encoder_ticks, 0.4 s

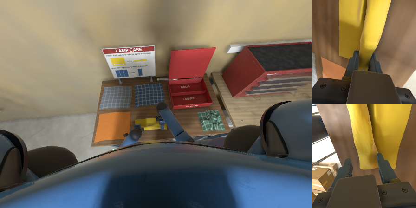R joints -23 -1 88 7 -103 -66, 333 -79 50, -29 0 -96, 96 1 -29, 58. L joints -34 -25 103 -15 -59 -50, 325 112 31, 41 0 -91, -91 0 -41, 24. Torso joints 834. Base. Head -6 63. Camera 93 -6 920, 45 -5 -89, -10 -99 0
1784,2038,3053,2124,874,1292,58,1663,1765,3225,1873,1377,1475,24,834,0,0,2048,1982,2764

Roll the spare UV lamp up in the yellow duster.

1721,1921,3190,2050,1027,1347,58,1764,1856,3201,2018,1157,1315,20,834,0,0,2048,1981,2764
